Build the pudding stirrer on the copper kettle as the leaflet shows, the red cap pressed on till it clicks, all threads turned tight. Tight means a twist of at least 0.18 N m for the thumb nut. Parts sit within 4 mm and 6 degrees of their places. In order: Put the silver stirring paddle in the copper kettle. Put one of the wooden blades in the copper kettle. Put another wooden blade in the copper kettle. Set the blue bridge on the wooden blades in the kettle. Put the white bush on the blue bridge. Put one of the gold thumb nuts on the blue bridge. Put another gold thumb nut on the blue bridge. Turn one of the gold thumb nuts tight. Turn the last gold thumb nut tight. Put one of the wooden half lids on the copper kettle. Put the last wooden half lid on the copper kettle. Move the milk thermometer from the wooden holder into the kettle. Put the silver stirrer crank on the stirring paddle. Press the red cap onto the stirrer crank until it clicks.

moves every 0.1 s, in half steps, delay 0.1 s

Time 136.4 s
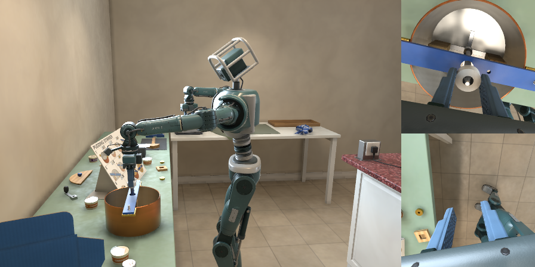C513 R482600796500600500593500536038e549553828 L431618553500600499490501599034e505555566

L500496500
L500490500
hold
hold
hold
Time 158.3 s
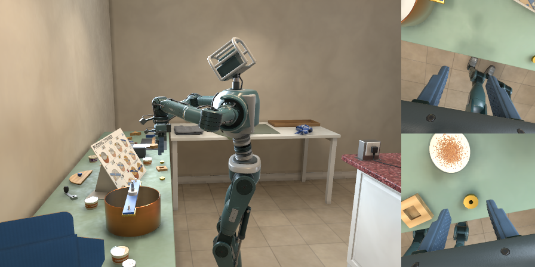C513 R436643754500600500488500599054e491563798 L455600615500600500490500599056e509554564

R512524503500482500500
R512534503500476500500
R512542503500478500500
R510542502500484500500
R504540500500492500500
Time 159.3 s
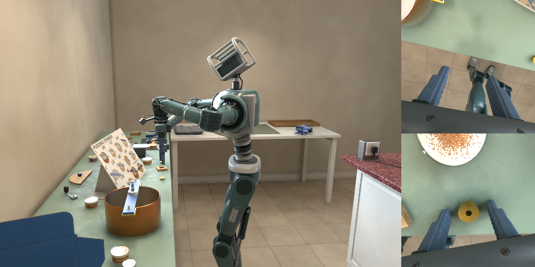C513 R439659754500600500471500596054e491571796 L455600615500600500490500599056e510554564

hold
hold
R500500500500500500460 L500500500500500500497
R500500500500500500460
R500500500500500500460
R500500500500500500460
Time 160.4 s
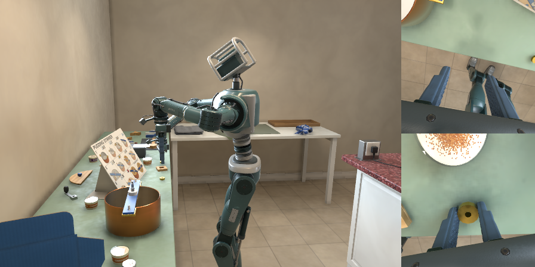C513 R439657754500600500471500596028e491570797 L455601617500600500490500600053e508553565

R501428502e507460517 L491534560498504501500
R508406509e516450526 L489546581500506500500
R520398522 L487556597500508500500
R539402535 L485560607501508502500
R558414554 L485562611501508502500e403484574
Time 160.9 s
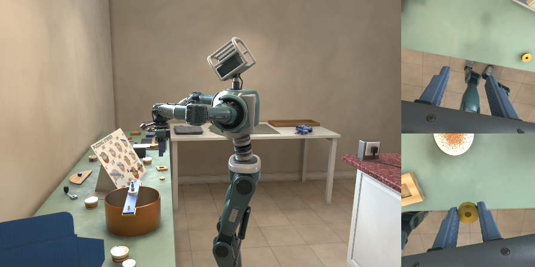C513 R443635758499600500471500596028e497557805 L452613638500600499496501600053e490548575

R572424567499500498500 L484560609501508502500e409490578
R580432575 L486560608501508502500e412500590
R583436577 L486562608500508500500e418514594
R583438577 L486562608502510499500e427520599
R583438577 L486562600503508501500
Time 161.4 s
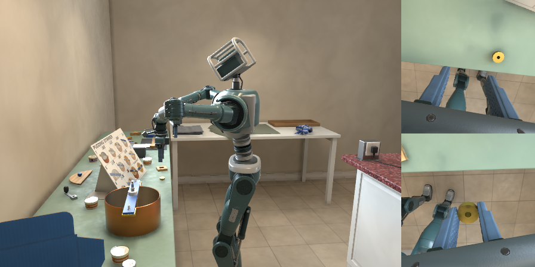C513 R463617777499600500471500596028e523551822 L449630666501600499504501600053e468550598

R583436577 L487564582501506502500
R580440575 L491558554501504502500
R572446567 L494544527
R558456554 L499528507
R537470536
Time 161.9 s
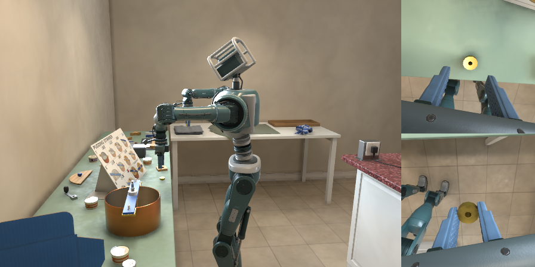C513 R482602795500600500471500596028e549554828 L447642679500600500507500600053e461557611

R520484522
R508494509
hold
hold
L500508500500496500500
L501516502500492500500
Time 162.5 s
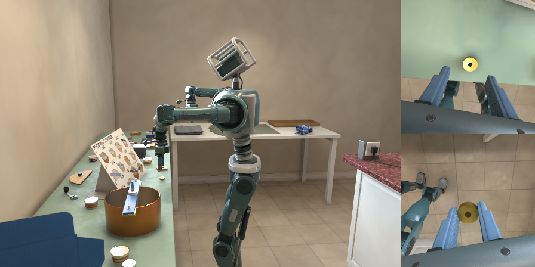C513 R485600797500600500471500596028e553555828 L447643678500600500507500600053e461557611

L504532505500486500500
L505542507500482500500e495516513
L504546505500484500500
L502542504500488500500
L501540502
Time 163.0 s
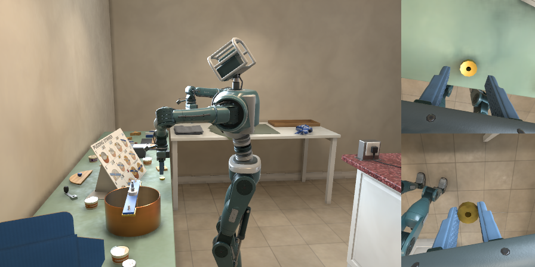C513 R485600797500600500471500596028e552556828 L448652680500600500494500600053e460562615

L500540500
L500534500
L500526500
L500514500
hold
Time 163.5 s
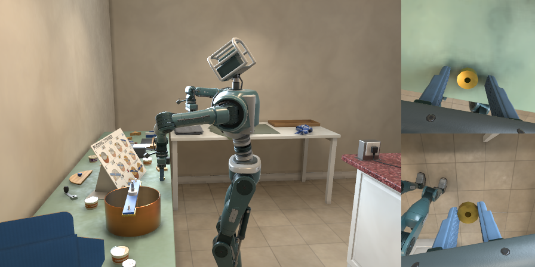C513 R485600797500600500471500596028e552555828 L448661680500600500493500600053e460567616

hold
hold
L500500500501500502460
L500500500500500500460
L500500500500500500460
L500500500500500500460
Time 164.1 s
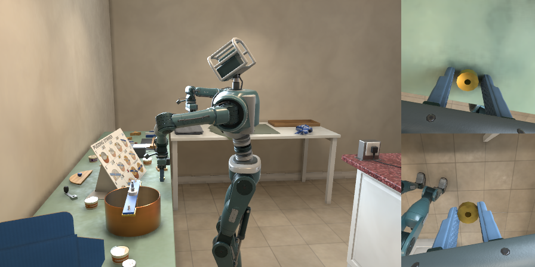C513 R485600797500600500471500596028e552555828 L448661680500600500493500600032e460567616

hold
hold
R497500497500494500500 L500492500
R493502490500486500500 L500480500
R487504480500474500500 L500456500
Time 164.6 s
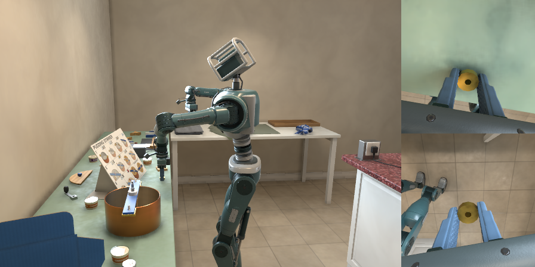C513 R484600797500600500467500594028e552555828 L448659680500600500493500600028e460566616

R479506472500462500500 L500430500500498500500e502458488
R471508462498448501500 L495408498500492500500
R463512450498434501500 L485396496500480500500
R460514441499424503500e436478488 L473396492500464500500e510446478
R456512438499418503500 L458396488500444500500e511444484
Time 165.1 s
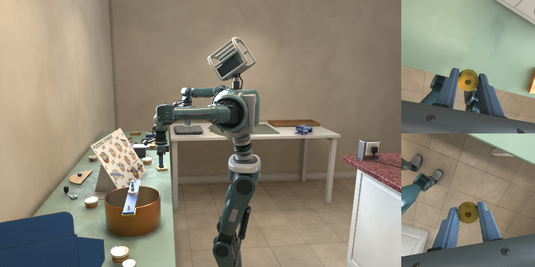C513 R476603786500600500425500566028e539551827 L445636679499600500479500598028e462554611

R454512439501418502500 L445402482500428500500
R456514438500416500500 L437410481500420500500
R455514436498416501500 L435418480502416499500
R454514439498416501500 L433420481502414499500
R454512439498418501500e430490465 L433420481500414500500e503466512
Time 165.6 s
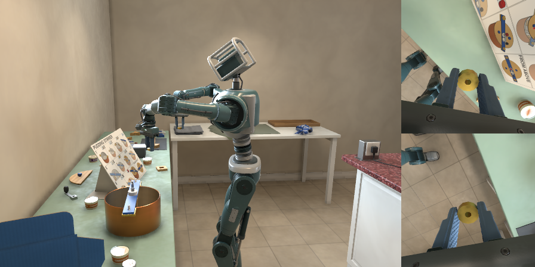C513 R465606770500600500400500497028e520548820 L429613674500600500420500560028e464544609

R456512438498416501500e433490461 L433418481500414500500e502460519
R456514438499416503500 L435422480500416500500e502464521
R456514438499416503500 L437424479501418502500
R454514439501416502500 L443432483499426503500
R454512439500416500500 L452442486498438501500
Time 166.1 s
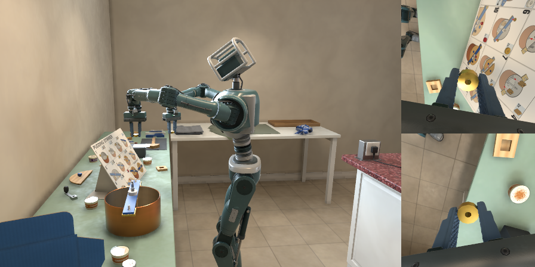C513 R453610753500600500429500429028e503547809 L412593669500600501401500490028e464536614

R456514438498416501500 L466458491500454500500
R455514436498416501500 L478472494500470500500
R456514438499418503500e452506444 L488484497500484500500
R457512440501418502500 L495494498
R460510448500426500500
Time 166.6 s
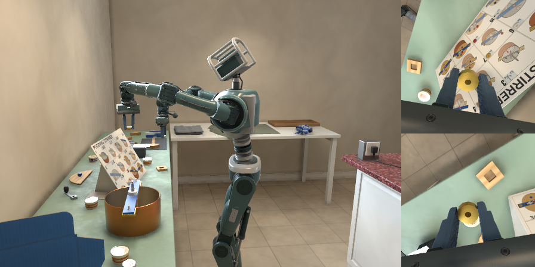C513 R441614737500600500496500400028e489550795 L406586667500600500406501465028e464534618

R468510455500440500500
R477508466498454501500
R483504477499466503500
R490502487499480503500
R496500495500492500500
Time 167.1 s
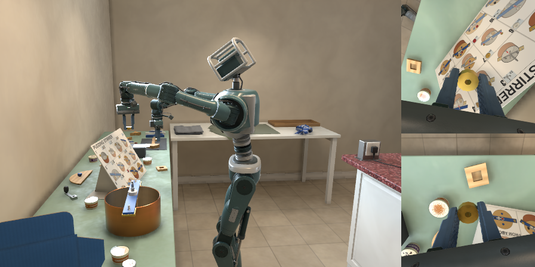C513 R435615729500600500534500406028e484552786 L406586667500600500406501466028e464534618

R499500498
hold
R500500500
B500501501
B501504504
B501508508
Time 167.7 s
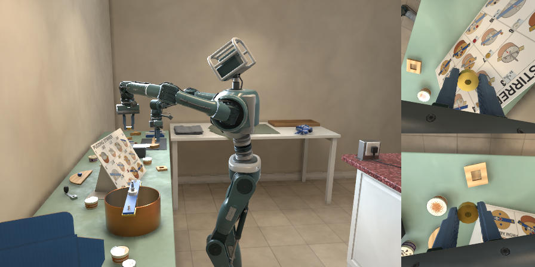C513 R435615729500600499535499406028e483553785 L407586667500600500406500465028e464534617

B502512512
B502517516
B503521520
B503524524
B504527527
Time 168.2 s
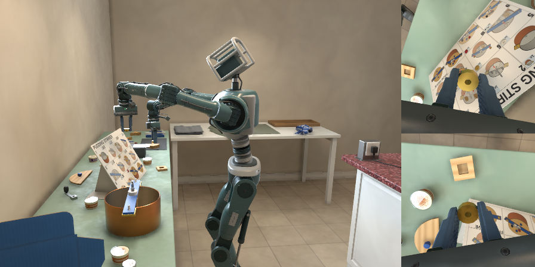C513 R431615714500600499540499408028e475553772 L406586651500600500408500460028e466534603

B504531530
B504534533
B504535535
B505537537
B505538538
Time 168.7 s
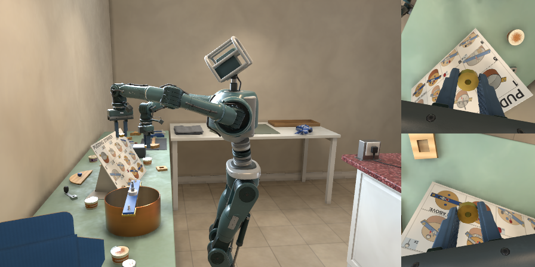C513 R425615683500600500550500414028e461553744 L407587617500600501413501450028e473534576

B505540539
B505540540
B505540540
B504539539
B504539538
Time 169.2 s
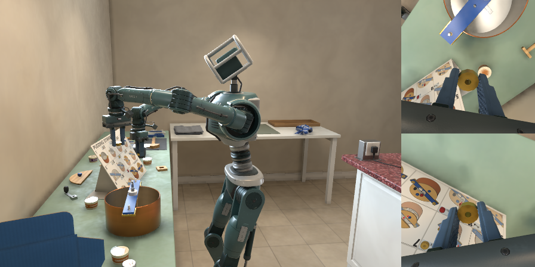C513 R422615644500600500562500422028e450553710 L414587576500600501422501438028e485534545

B504537537
B505535535
B504532532
B504530529
B504527526
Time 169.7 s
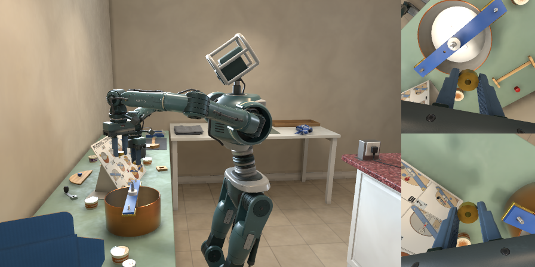C513 R425615610500600500572500430028e444553679 L426587541500600501430501429028e500534520

B503523523
B503519520
B502516516
B502512511
B501507507
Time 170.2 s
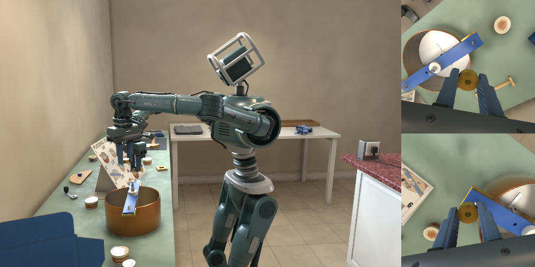C513 R429615590500600500577500436028e442553662 L434587522500600501435501424028e508534507

hold
hold
hold
hold
hold
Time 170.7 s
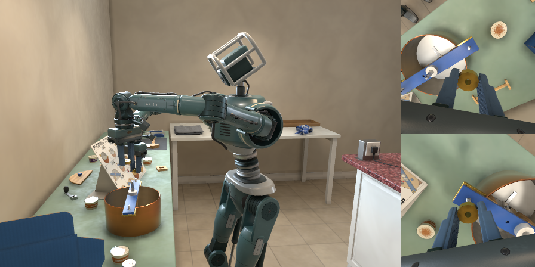C513 R429615588500600500577499436028e442553661 L435586520500600501436500423028e509534506

hold
hold
R498500500 L500512500
R496500498500498500500 L500528500
L500550498
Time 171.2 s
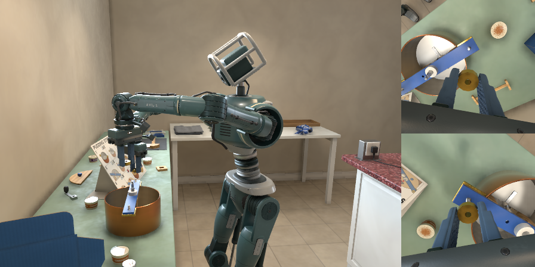C513 R429615588500600500577500437028e442553661 L435589520500600501436501423028e509535506

L500562498
L500572500
L500572500
L500574500500498500500e497526496
L500570498
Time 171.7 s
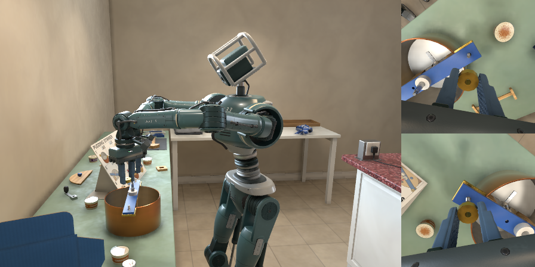C513 R428615587500600500578499437028e442553661 L435607520500600501436501423028e508543504

L500554500
L500538500
L500518500
hold
hold
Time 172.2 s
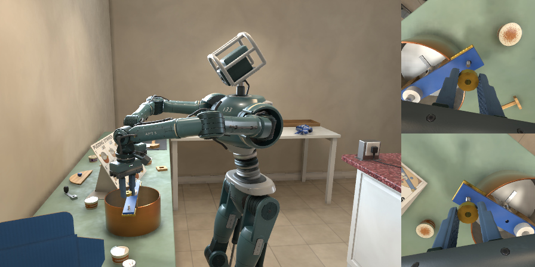C513 R428615587500600500578499437028e442553661 L435616520500600501437501423028e507547503

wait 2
R500510500 L500512500
R500520498500500502500 L502524500
R500526498 L502534500
R500524496 L502534498
R500522498 L502528498
